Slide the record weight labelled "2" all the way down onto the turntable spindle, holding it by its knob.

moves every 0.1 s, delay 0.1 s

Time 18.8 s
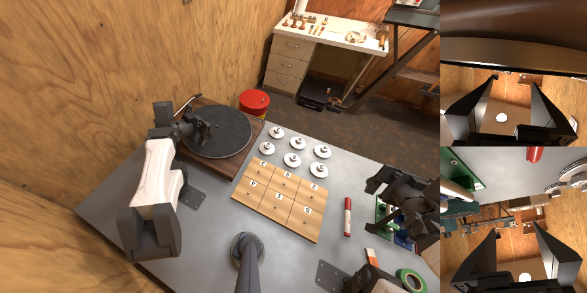C554 R630629307543539581411508544075 L486632367567539564433493574075

hold
L500500501499499502500
L499501501497498505497
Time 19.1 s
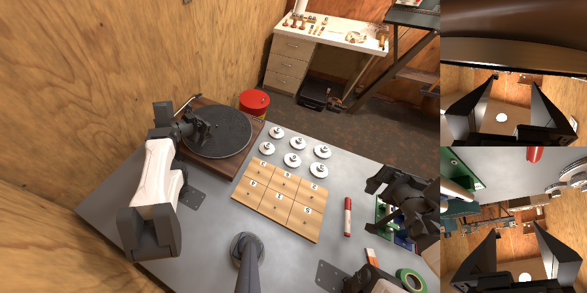C554 R630629307543539581411508544075 L486632367567539564433493574075

L503500502494498510500
L511497502491500515500
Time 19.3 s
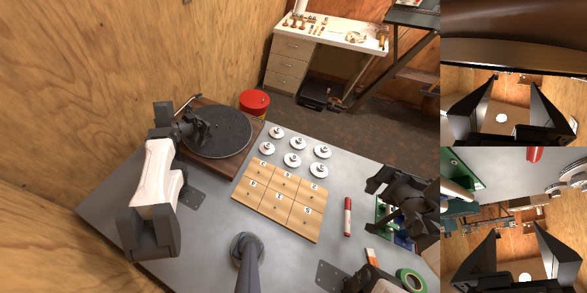C554 R630629307543539581411508544075 L487632367566540563434493575072

L520491502490503518500
L529488502490505520495
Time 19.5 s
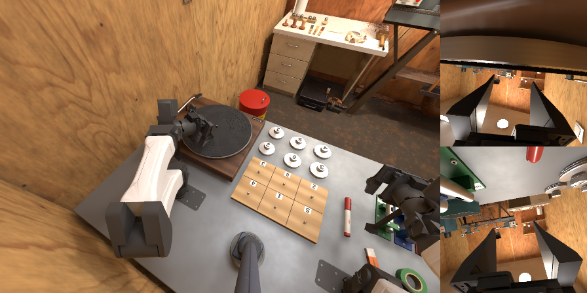C554 R630629307543539581411508544075 L491632367566547558438491578072

L535489501490506521500
L541492499490507522497
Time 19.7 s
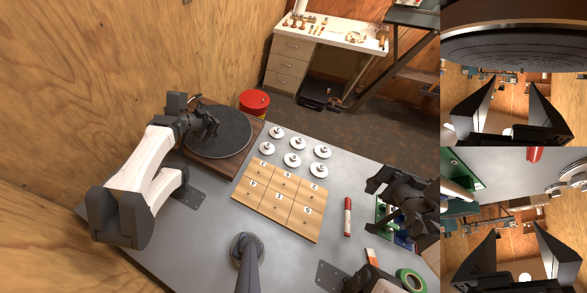C554 R630629307543539581411508544075 L495630366566552554442490581067

L545494497489508523500
L549495495489509523500
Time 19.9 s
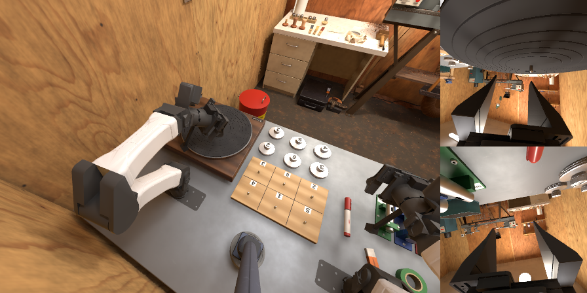C554 R630629307543539581411508544075 L504628365565562545451488586064

L551497494488510523500
L552497492488510523495
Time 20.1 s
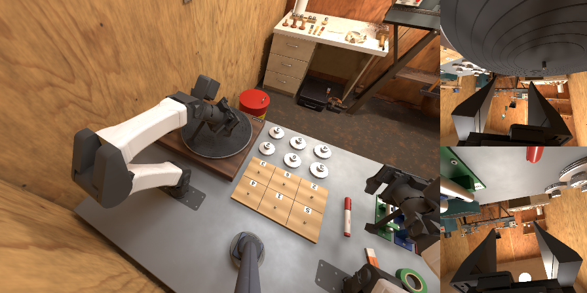C554 R630629307543539581411508544075 L512628365561570537458488590064

L552498490488511523500
L552499489488512524497
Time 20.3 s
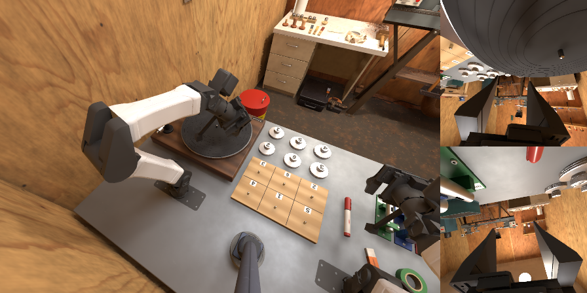C554 R630629307543539581411508544075 L521627364557577530465489593059

L553502488488512524500
L554505489488513524500
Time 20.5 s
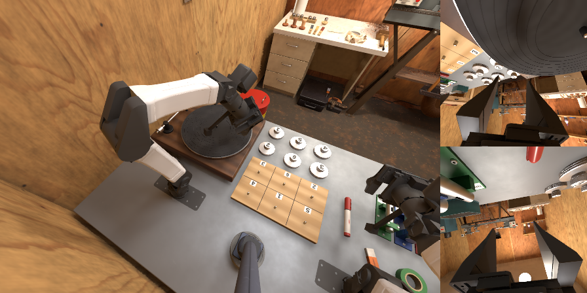C554 R630629307543539581411508544075 L527627363553581525471490595056

L554512490488512522500
L554520491489512521500
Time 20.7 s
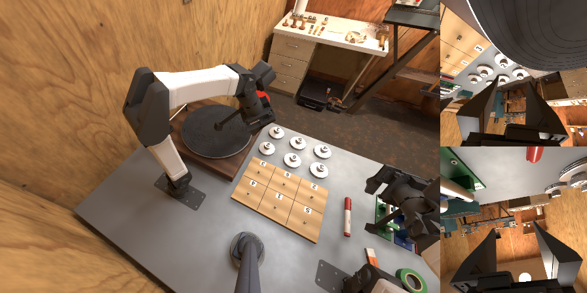C554 R630629307543539581411508544075 L538627362546587516480493598056

L550529491490511519500
L544535492492510516497
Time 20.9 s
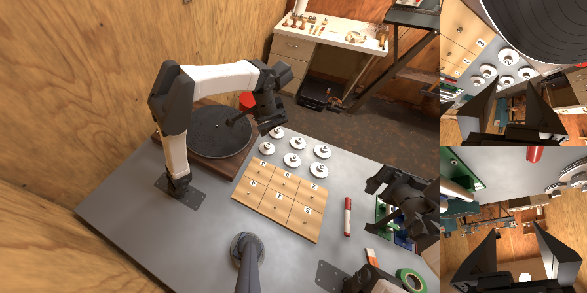C554 R630629307543539581411508544075 L547629361540591510486495599056

L535537493494508513497
L525533495496506510500
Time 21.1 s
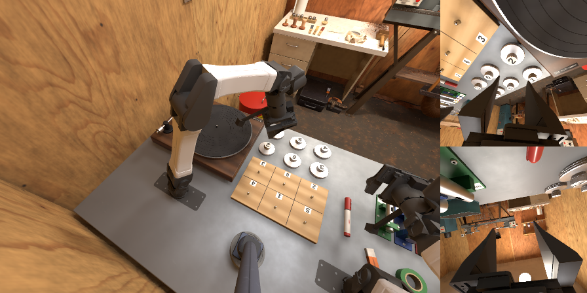C554 R630629307543539581411508544075 L552633361536593506489497599053

L516526496497505507500
L511518498
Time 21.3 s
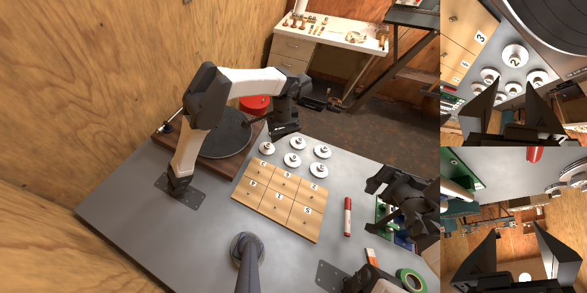C554 R630629307543539581411508544075 L556639360531595503492500600053

L508512499499503503500
L506508499
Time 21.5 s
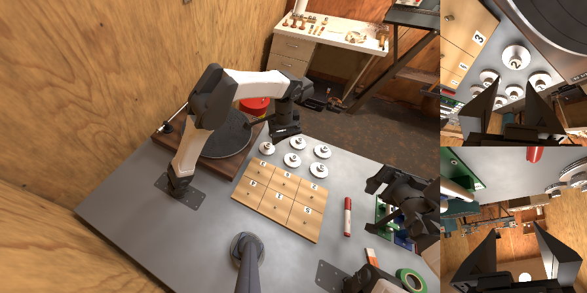C554 R630629307543539581411508544075 L556641360529596502492500600053

hold
hold
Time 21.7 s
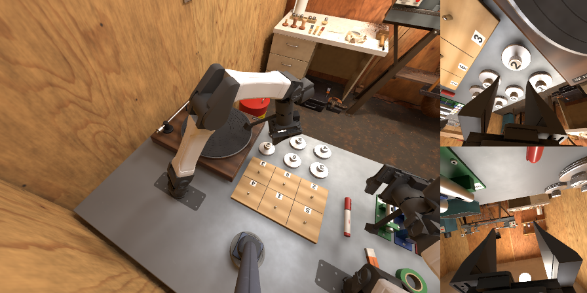C554 R630629307543539581411508544075 L557641360529596502493500600053

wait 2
L505504502503500498500
L505507503505499496500
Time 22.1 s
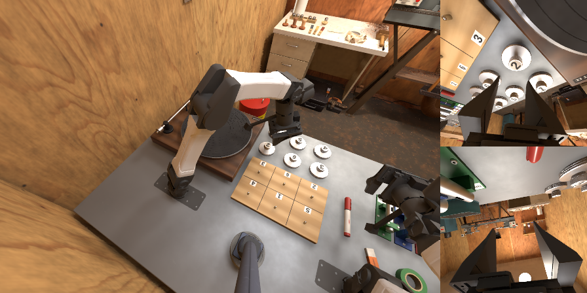C554 R630629307543539581411508544075 L557642360529596502493500600053

L503517504506498496500
L499530502506498497497
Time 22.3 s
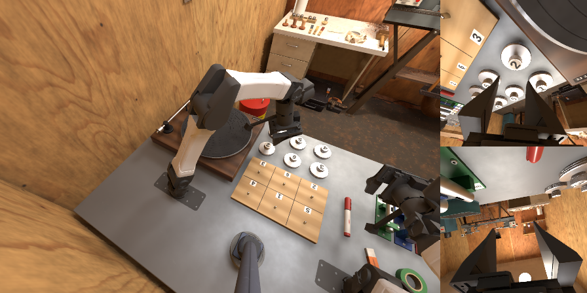C554 R630629307543539581411508544075 L557643360530595503492499600053

L494537499504498500500
L495537498503499501500
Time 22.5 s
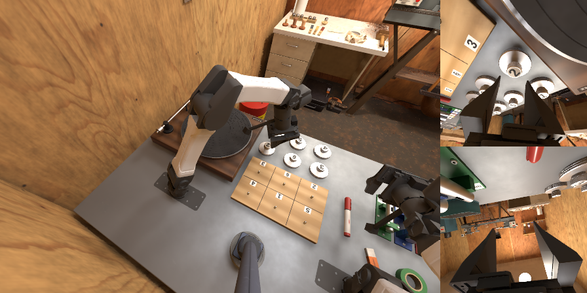C554 R630629307543539581411508544075 L555650359528596504492499600050

L497529498502499501500
L500520499
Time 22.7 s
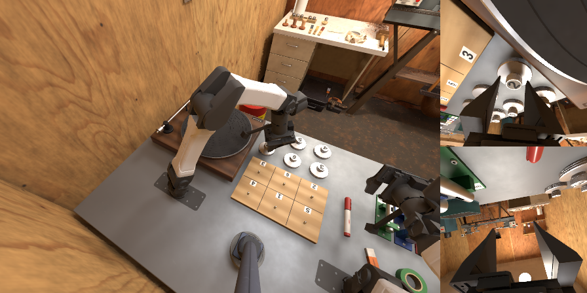C554 R630629307543539581411508544075 L554654359527596504492498600050

L501514499
L500513499500499500460
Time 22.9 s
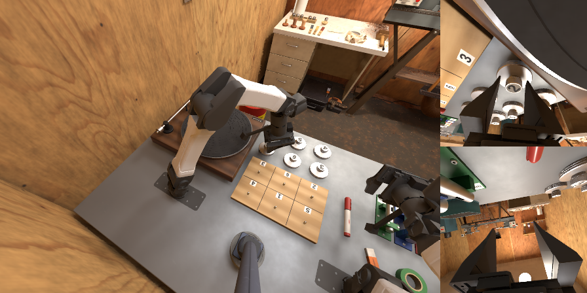C554 R630629307543539581411508544075 L554654359527596505492497600050

L500513499500499500460
L500513499500499501460
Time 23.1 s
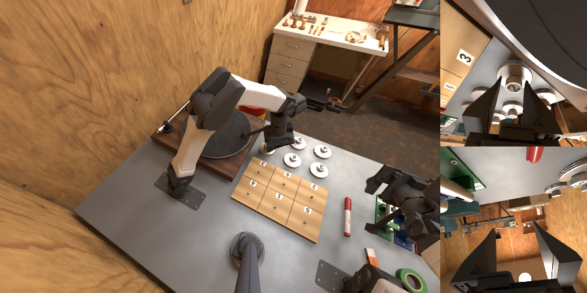C554 R630629307543539581411508544075 L554654359527596505492497600035

L498514498500500502470
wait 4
L498490498500499501500
L496468498501497501500
L493451498500494502500
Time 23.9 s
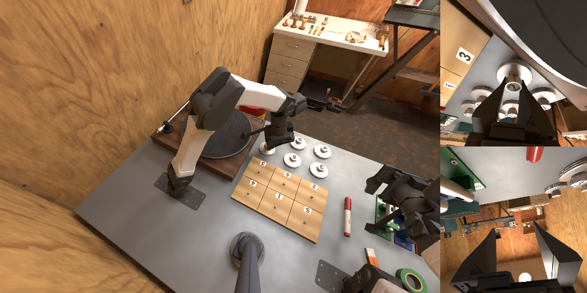C554 R630629307543539581411508544075 L555653359528596505491497600029

L490435498500489503500
L493423502501483501500
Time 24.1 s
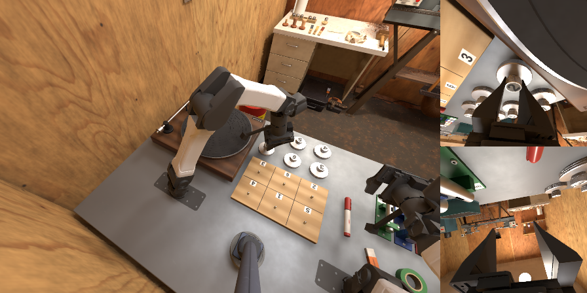C554 R630629307543539581411508544075 L553651359525597504490498599029

L493420504502479500500
L492428504502478500500
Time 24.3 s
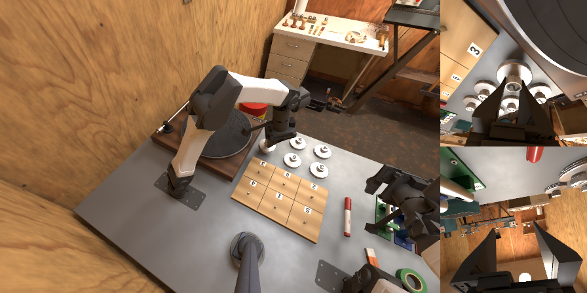C554 R630629307543539581411508544075 L554643360525597506485498599029

L492440505501480500500
L494455504501484499500
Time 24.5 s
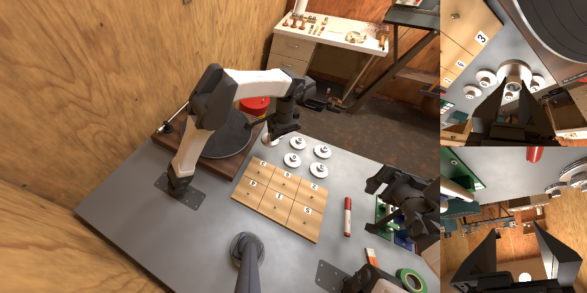C554 R630629307543539581411508544075 L554634361525596509477497597029

L496468504501489499500
L496480504501493499500
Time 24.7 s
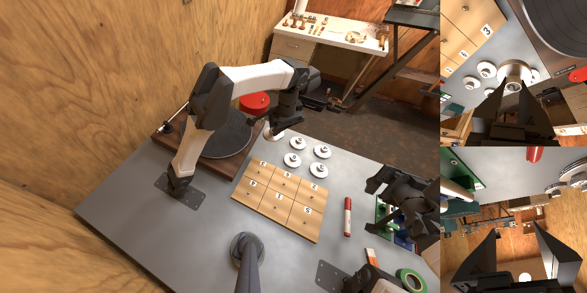C554 R630629307543539581411508544075 L554629361526596511472497596029

hold
L498491504
